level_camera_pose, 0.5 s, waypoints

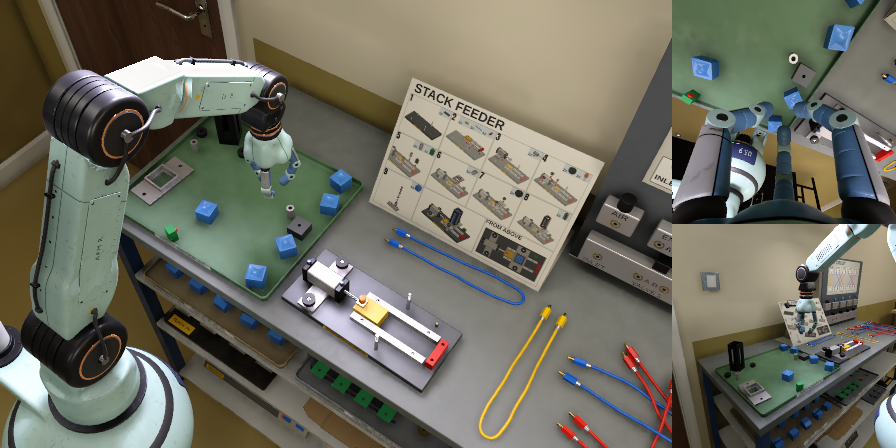R -133 1030 882, 1 100 0, 80 -1 -60, 27, tips 0 -22 146, 19 10 146, -19 11 147. Base. Camera 2104, 0 80 60, 100 1 0
R467758470501600500580499440027t500500500i500500500m500500500 B500500500

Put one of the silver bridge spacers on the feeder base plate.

R436758506500600500594500466028
